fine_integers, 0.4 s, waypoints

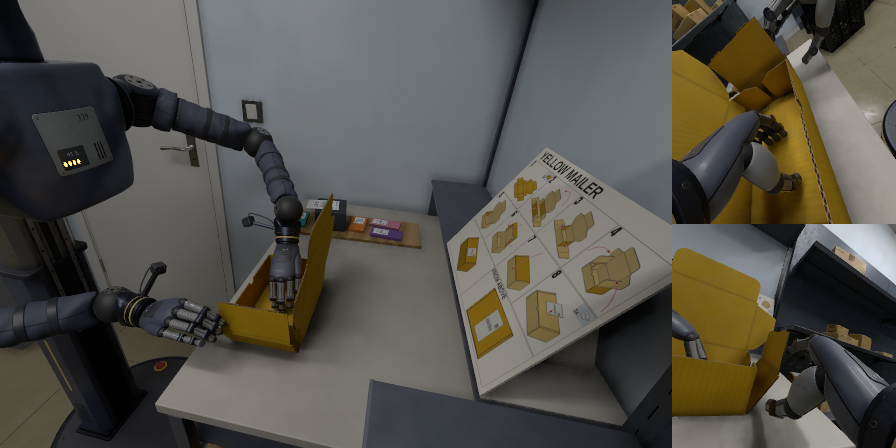R 432 -111 70, 84 13 -53, 54 -34 77, 67, tips 15 6 124, 21 87 125, 4 88 125, -12 88 122, -27 90 109. L 501 72 17, 1 0 -100, -23 97 -1, 61, tips 15 -9 124, 21 -84 125, 4 -85 125, -12 -85 121, -28 -87 109. Base. Camera 746 -518 564, -16 87 -47, 98 21 4
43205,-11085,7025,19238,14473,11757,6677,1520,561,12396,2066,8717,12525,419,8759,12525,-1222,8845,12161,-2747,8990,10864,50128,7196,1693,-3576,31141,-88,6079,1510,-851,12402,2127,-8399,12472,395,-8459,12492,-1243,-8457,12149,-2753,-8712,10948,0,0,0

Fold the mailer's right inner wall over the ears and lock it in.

44357,-8027,8209,18900,13202,11425,2722,1618,3384,12110,2046,7108,12424,420,7745,12426,-1220,7933,12162,-2748,8233,10883,49991,7364,668,-3590,31185,-251,4576,1529,-1391,12437,2127,-8401,12572,379,-8348,12520,-1240,-8476,12150,-2752,-8710,10949,10,4,-2
